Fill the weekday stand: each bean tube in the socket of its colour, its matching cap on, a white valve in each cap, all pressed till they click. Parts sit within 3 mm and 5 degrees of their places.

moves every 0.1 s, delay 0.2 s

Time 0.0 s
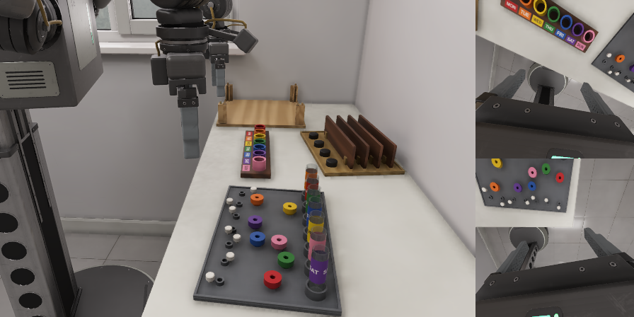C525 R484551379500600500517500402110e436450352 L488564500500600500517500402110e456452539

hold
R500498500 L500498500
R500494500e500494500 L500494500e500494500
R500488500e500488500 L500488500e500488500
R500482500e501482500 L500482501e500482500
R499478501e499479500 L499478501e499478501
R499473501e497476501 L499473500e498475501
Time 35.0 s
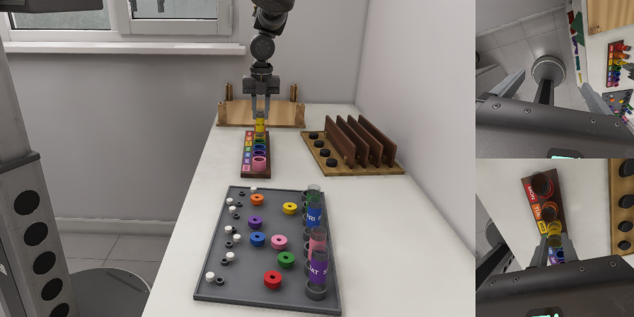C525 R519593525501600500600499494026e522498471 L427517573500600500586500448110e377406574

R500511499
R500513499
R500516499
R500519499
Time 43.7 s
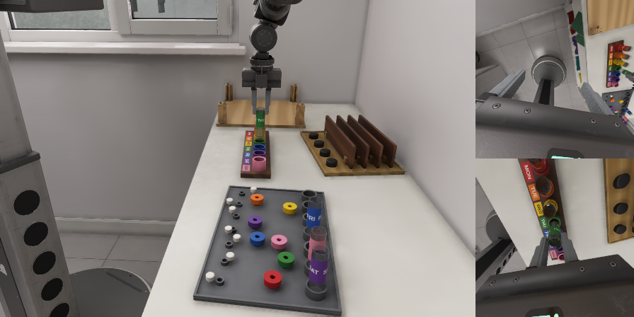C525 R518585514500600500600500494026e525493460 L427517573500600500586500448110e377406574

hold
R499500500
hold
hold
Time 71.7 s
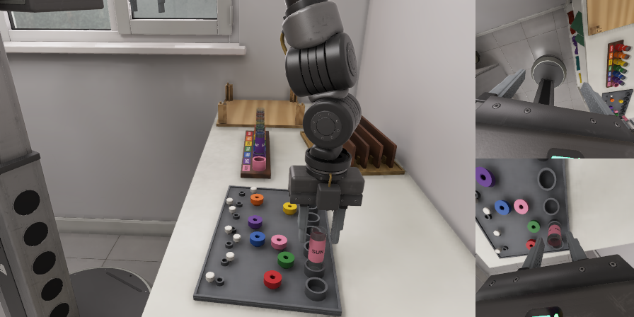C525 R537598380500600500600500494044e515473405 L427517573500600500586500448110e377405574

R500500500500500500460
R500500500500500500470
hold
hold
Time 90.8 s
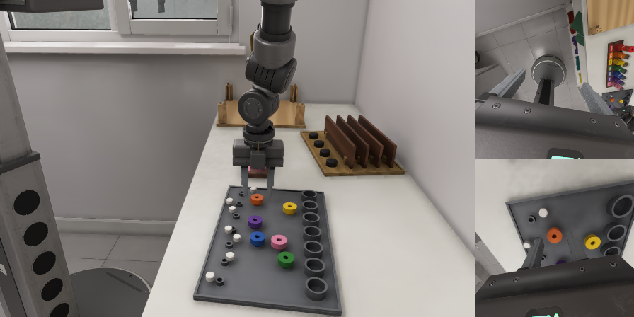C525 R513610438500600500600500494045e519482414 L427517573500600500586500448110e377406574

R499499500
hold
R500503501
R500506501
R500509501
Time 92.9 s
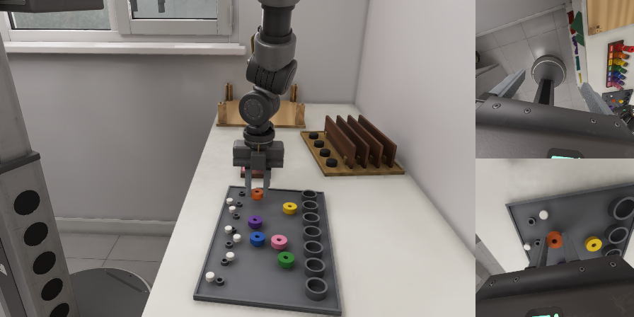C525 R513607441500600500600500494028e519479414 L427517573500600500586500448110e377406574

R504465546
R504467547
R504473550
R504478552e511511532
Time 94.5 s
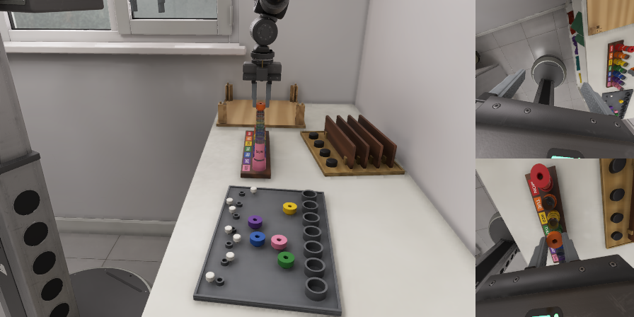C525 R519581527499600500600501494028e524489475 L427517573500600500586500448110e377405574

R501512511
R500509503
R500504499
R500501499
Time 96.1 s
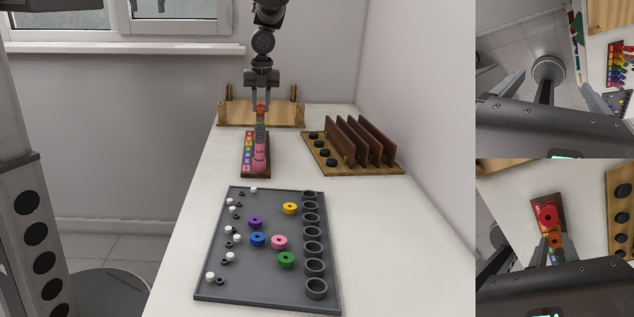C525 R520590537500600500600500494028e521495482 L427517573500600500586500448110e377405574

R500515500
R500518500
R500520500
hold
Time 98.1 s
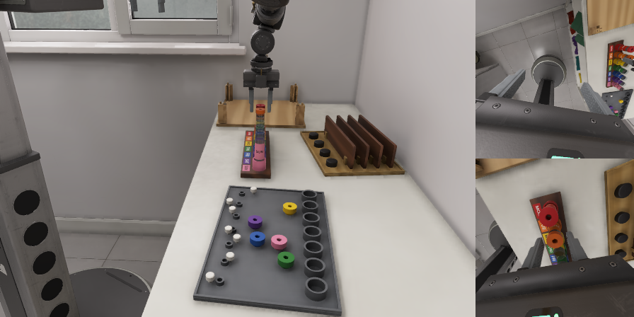C525 R520588536500600500600500494045e521493481 L427517573500600500586500448110e377405574

R504489462500504500500e512487462
R505497450500506500500e510492454
R506502446500508501500e507494450
R506504445500509501500
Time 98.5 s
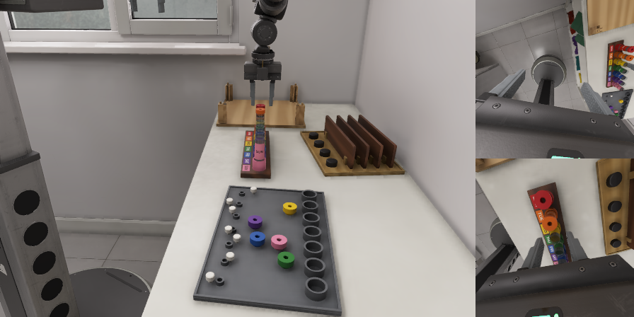C525 R521583525501600500599499490045e526489467 L427517573500600500586500448110e377406574

R505505446500509500500
R504504446500510500500
R505504445500510500500
R506504445500511500500
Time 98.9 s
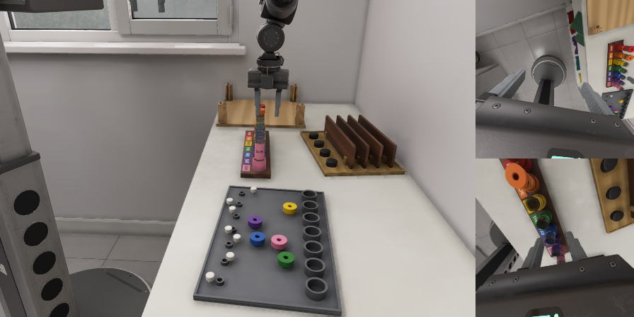C525 R523584502500600500597500477045e527486446 L427517573500600500585500448110e377406574

R505504446500511500500
R505505446500511501500
R505509447500511500500
R505513449500511500500
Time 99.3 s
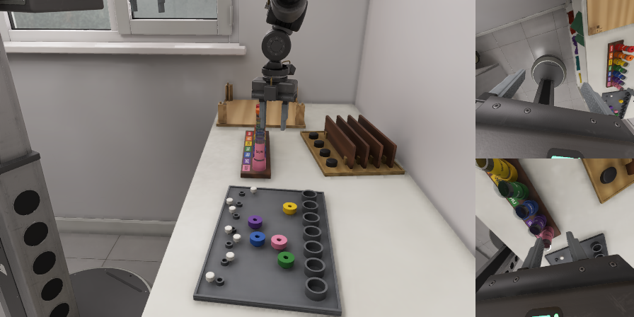C525 R526586479500600500593500462045e524481427 L427517573500600500586500448110e377406574

R505518449500510500500
R505521450500509500500
R505523451500509500500
R505524451500508500500
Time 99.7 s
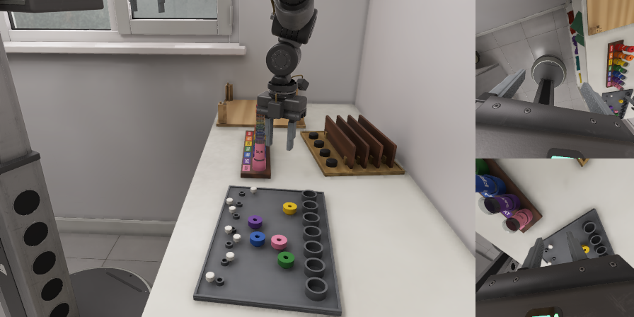C525 R528592458500600500586500449045e520476416 L427517573500600500586500448110e377406574

R505524452500507500500
R504523455500506500500
R503521465500504500500
R502519476
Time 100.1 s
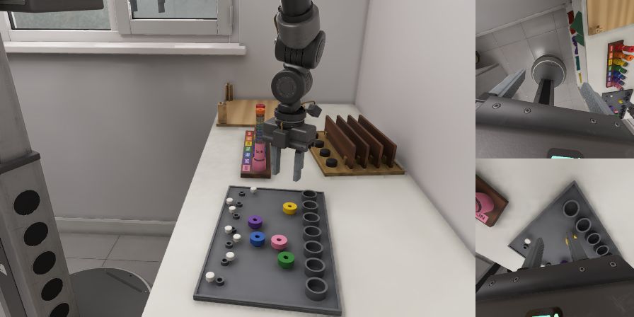C525 R531602437500600500579500439045e519477412 L427517573500600500586500448110e377406574

R501513488500501499500
R500508496
hold
R500501500
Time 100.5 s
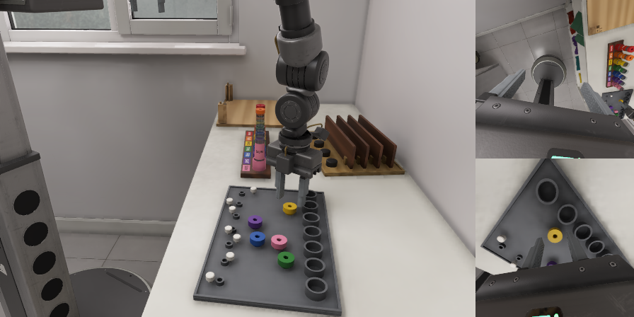C525 R532609428500600500577500437045e518480413 L427517573500600500586500448110e377406574

hold
R500500500
hold
R500503500
R500506499
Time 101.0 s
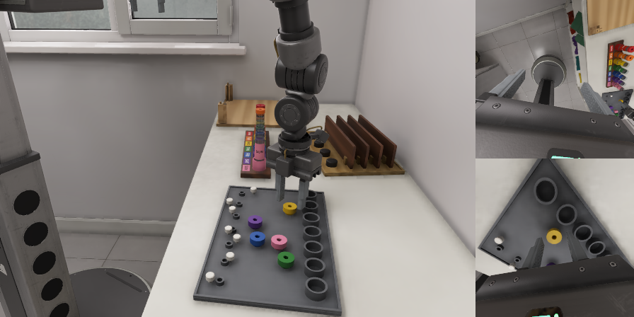C525 R532610428500600500577500437045e518480413 L427517573500600500586500448110e377406574

R500508499
R500509500
R500507501
hold
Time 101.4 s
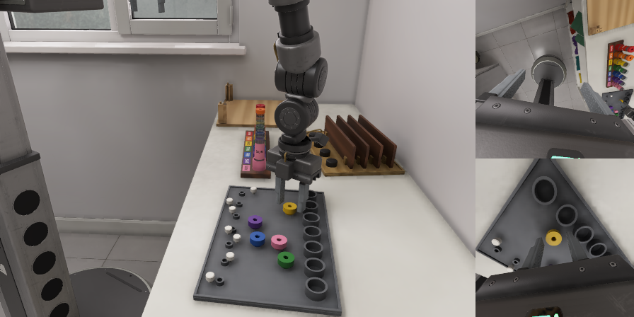C525 R532612428500600500577500437045e518483415 L427517573500600500585500448110e377406574

hold
R499500500500500500460
R499500499500500500460
R500500500500500500460
R500499500500500500460
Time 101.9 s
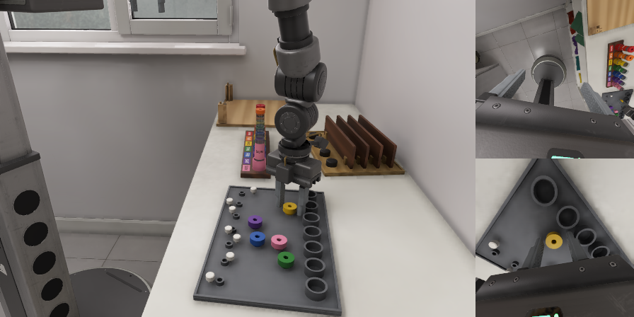C525 R532614428500600500577500437045e518484415 L427517573500600500586500448110e377406574

R500500500500500500472
hold
R499499500
R500494500
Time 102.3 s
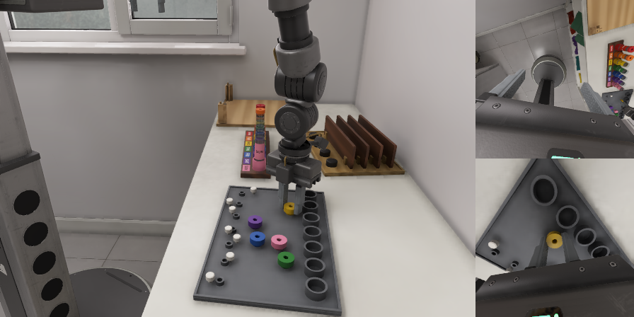C525 R532614428500600500577500437028e518484415 L427517573500600500586500448110e377406574

R500487501
R499475506
R498467514500498501500
R497465529500496501500
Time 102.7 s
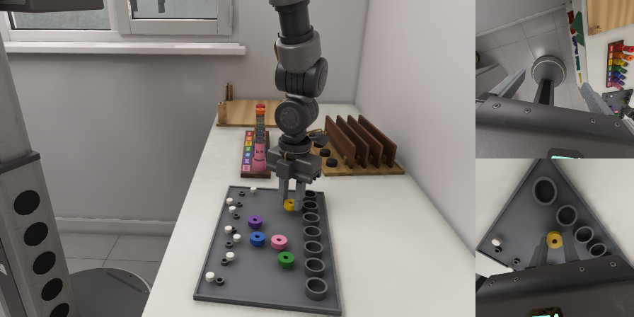C525 R531609429500600500577500437028e518480413 L427517573500600500586500448110e377406574

R494470542500494500500
R493475550500492500500
R494477553500491500500
R494478553500490500500
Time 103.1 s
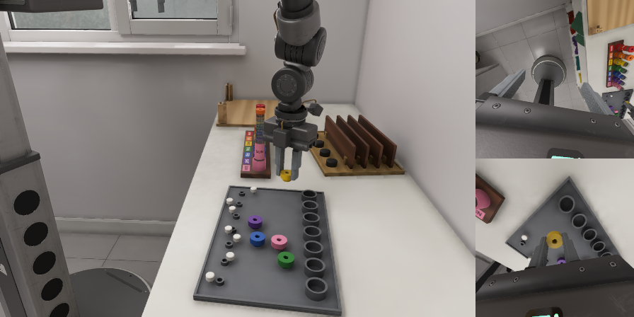C525 R529596444500600500582500443028e519474412 L427517573500600500586500448110e377406574

R494478552500489500500
R493480553500488501500e510510525
R493483554500488500500e512510534
R494488555500488500500e511515539
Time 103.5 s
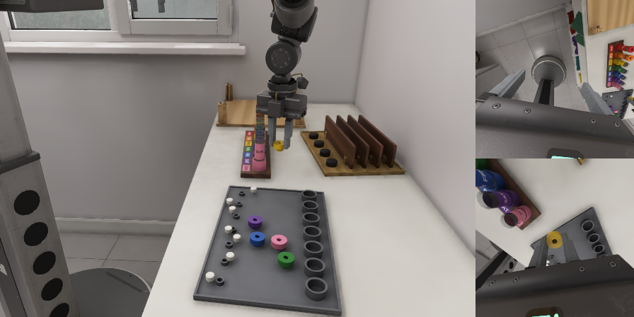C525 R527587466500600500590500457028e522477420 L427517573500600500586500448110e377406574

R493493556499487500500e510518543
R492496557500487500500e509516547
R493496558500488500500e507514550
R493497557500489500500
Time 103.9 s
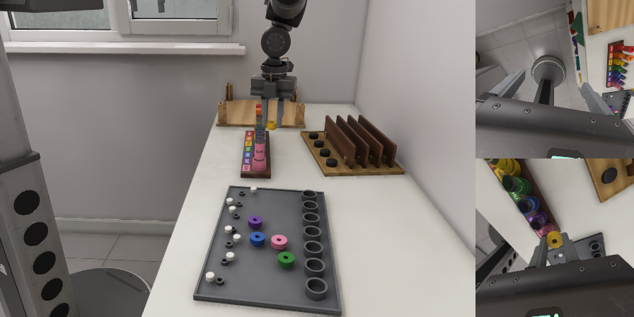C525 R524583490500600500597500474028e526483437 L427517573500600500586500448110e377406574

R493497556500490500500
R493497556500491500500
R493499553500492500500
R494506540500495499500
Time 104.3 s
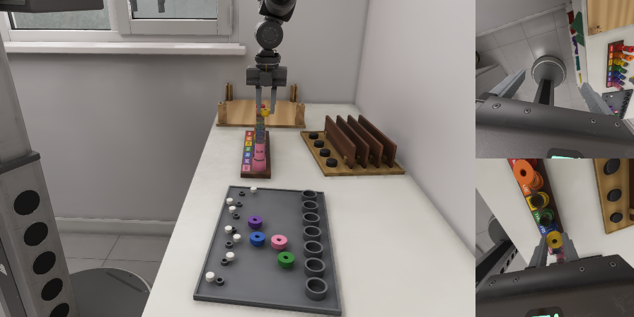C525 R521581513500600500599500489028e527488459 L427517573500600500586500448110e377406574

R496512525500497499500
R498512511
R500508503
R500504499
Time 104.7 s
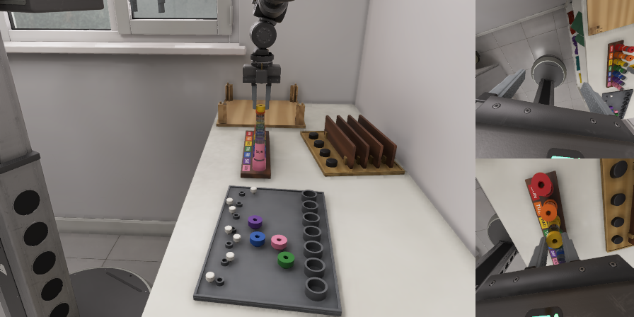C525 R519585526500600499600500495028e524492471 L427517573500600500586500448110e377406574

hold
hold
hold
R500502499
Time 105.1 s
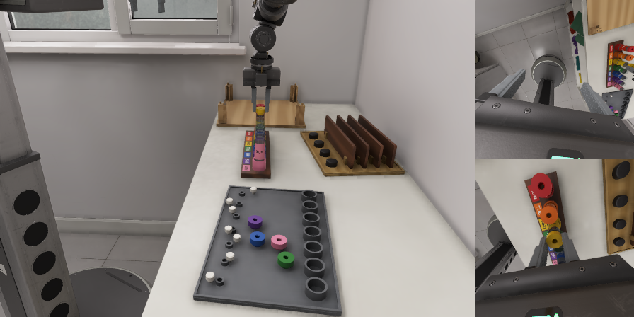C525 R519586526500600500600500494028e524493471 L427517573500600500585500448110e377406574

R499504498
R499506498
R500507500
R500507500
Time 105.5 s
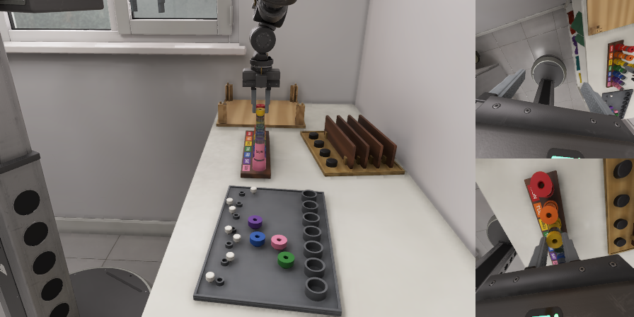C525 R519588525500600500600500494028e524494471 L427517573500600500586500448110e377406574

R499507500
R499508500
R500508500
R500511499
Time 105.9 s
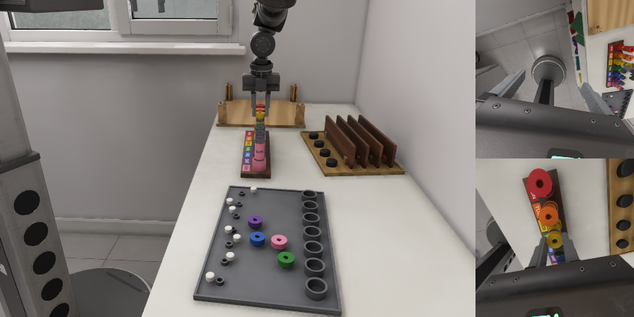C525 R519590525501600500600499494028e523495471 L427517573500600500586500448110e377406574

R500514499500500501500
R500517499
R500519499
hold
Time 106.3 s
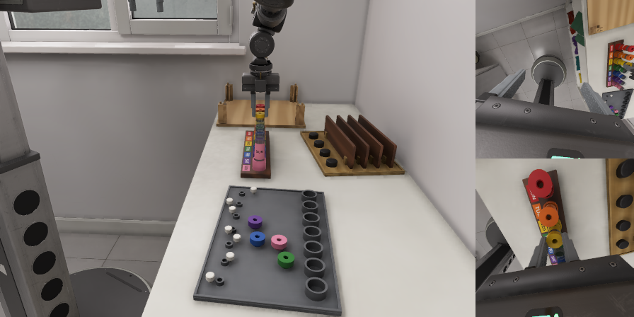C525 R519591525501600500600499494028e523495471 L426517573500600500585500448110e377406574

hold
hold
R500512498
R500507498e501498500
R500504498e501497500
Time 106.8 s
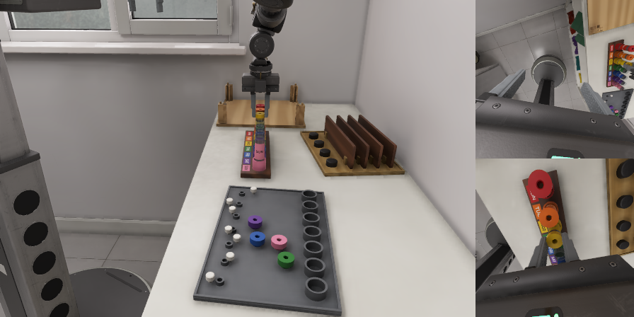C525 R519591526501600501600499494028e523496471 L426517573500600500585500448110e377406574

R500501499499500501517
R500500499
hold
hold
